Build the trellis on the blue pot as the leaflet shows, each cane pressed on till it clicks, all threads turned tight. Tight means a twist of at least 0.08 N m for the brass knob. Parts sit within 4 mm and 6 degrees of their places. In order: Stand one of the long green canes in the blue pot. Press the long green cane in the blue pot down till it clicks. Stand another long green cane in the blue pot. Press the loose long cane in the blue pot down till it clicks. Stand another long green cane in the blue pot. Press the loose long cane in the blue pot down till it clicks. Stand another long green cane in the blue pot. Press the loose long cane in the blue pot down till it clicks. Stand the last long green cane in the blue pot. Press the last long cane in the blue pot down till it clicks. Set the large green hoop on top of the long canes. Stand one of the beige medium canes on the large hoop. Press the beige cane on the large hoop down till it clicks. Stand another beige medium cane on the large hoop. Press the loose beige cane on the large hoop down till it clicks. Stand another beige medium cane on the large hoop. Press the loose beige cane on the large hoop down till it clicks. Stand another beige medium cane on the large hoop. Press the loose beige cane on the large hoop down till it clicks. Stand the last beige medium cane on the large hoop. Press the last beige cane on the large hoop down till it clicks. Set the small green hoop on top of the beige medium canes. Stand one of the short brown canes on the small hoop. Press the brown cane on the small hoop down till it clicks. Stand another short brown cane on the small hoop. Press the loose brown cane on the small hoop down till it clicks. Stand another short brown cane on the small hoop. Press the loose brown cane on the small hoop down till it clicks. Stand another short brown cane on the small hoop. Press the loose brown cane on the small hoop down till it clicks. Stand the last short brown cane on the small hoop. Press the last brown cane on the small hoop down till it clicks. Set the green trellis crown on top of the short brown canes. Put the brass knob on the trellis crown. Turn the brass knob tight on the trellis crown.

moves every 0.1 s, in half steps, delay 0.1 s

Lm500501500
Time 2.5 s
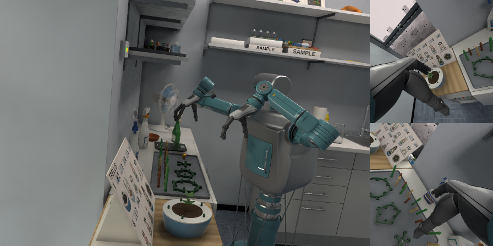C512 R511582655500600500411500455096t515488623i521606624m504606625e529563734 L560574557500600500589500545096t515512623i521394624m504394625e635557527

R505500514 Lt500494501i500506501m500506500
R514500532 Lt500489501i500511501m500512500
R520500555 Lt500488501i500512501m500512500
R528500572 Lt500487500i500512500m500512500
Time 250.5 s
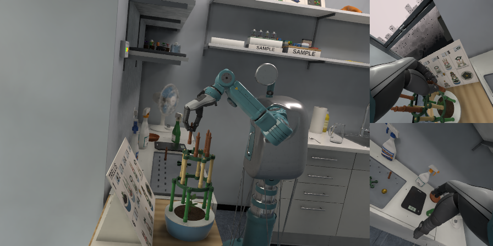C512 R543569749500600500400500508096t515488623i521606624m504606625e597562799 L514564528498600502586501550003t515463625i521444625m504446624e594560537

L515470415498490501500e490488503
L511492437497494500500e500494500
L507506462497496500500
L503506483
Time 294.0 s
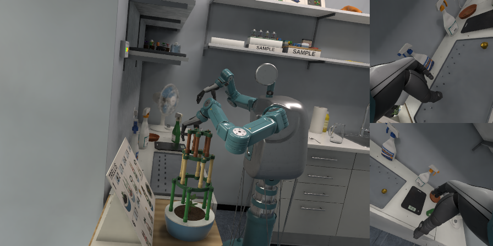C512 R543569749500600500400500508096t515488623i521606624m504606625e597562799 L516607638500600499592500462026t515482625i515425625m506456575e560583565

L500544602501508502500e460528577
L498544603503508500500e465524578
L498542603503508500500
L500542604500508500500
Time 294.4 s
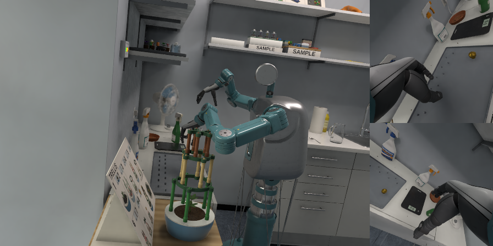C512 R543569749500600500400500508096t515488623i521606624m504606625e597563799 L516615657500600500590500457026t515482625i515425625m506456575e553587578

L500542604500508500500
L500542604501508502500
L500542602501508502500
L500542599503506500500
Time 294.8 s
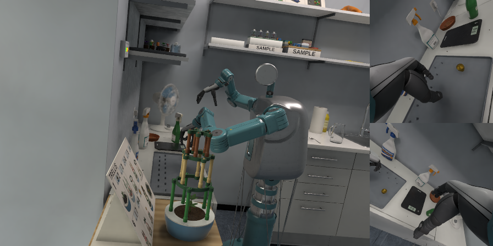C512 R543569749500600500400500508096t515488623i521606624m504606625e597563799 L515624680500600499588500452026t515482625i515425625m506456575e549592597

L499540593503504500500e502506580
L498532576501504502500
L499522556
L498512528
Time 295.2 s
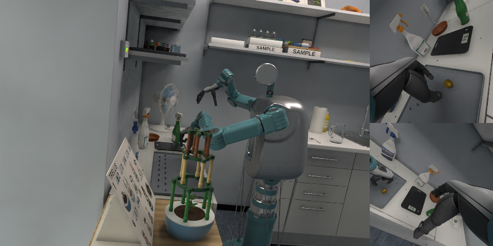C512 R543569749500600500400500508096t515488623i521606624m504606625e597562799 L515632699500600500586500448026t515482625i515425625m506456575e549594614

L499504508
L500500500
hold
hold
L500526500
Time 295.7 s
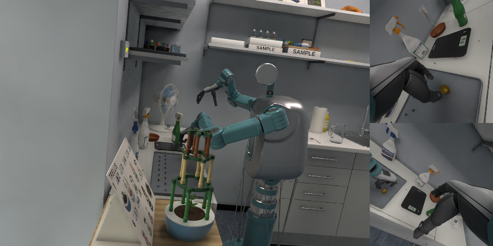C512 R543569749500600500400500508096t515488623i521606624m504606625e597562799 L515634703500600500586500448026t515482625i515425625m506456575e550594618

L498550501499502498500
L498558501
L500550500
L502538499
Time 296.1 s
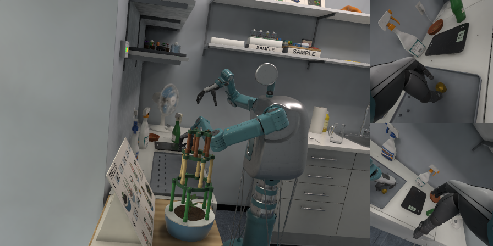C512 R543569749500600500400500508096t515488623i521606624m504606625e597562799 L515643703501600500585499447026t515482625i515425625m506456575e552599618

L500526500
hold
L500502500
L500500500
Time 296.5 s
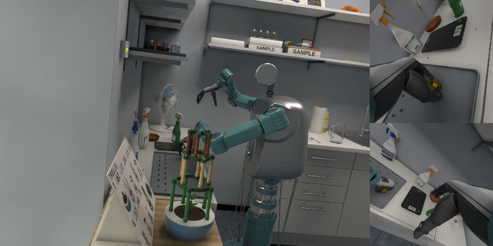C512 R543569749500600500400500508096t515488623i521606624m504606625e597562799 L515648703500600500585500447026t515482625i515425625m506456575e553600618

hold
hold
Lt500494500i500506500
Lt500488500i500511500
Lt500487500i500512500
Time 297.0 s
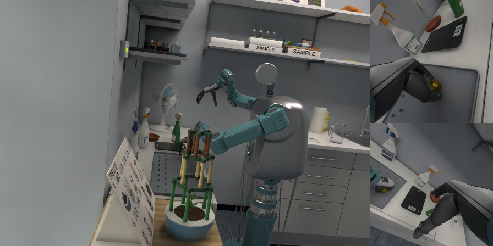C512 R543569749500600500400500508096t515488623i521606624m504606625e597562799 L515648703500600500585500447018t515477625i515430626m506456575e553600618

Lt500496500i500504500
Lt500496498i500505498m500500499
Lt500492497i501509497m500500497
Lt501490497i502510497
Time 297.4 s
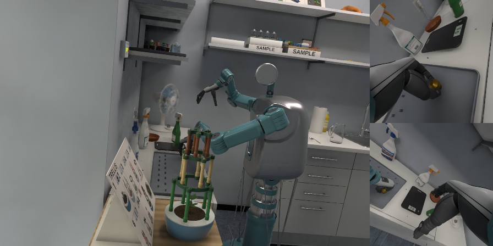C512 R543569749500600500400500508096t515488623i521606624m504606625e597562799 L515648703500600500585500447014t515474624i515434625m506456573e553600618

Lm500500497
Lt501489497i501510497m500500497
Lm500500497
Lm500500497
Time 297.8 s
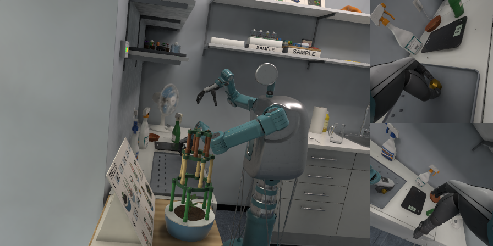C512 R543569749500600500400500508096t515488623i521606624m504606625e597562799 L515648703500600500585500447014t515473624i515434625m506456570e553600618

hold
Lm500500497
L500496497
L500476490500498500500t501490498m500500497
L499454478500494500500
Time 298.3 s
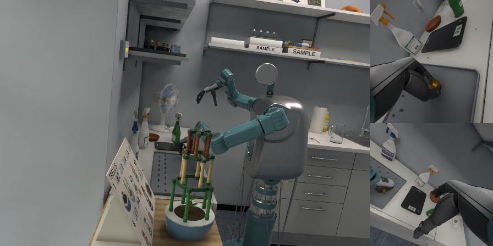C512 R543569749500600500400500508096t515488623i521606624m504606625e597562799 L515648703500600500585500447014t515473624i515434625m506456566e553600618

L501444450500488500500m500499497e484480455
L502444422500480500500
L502446404500474500500
L501448400500472500500
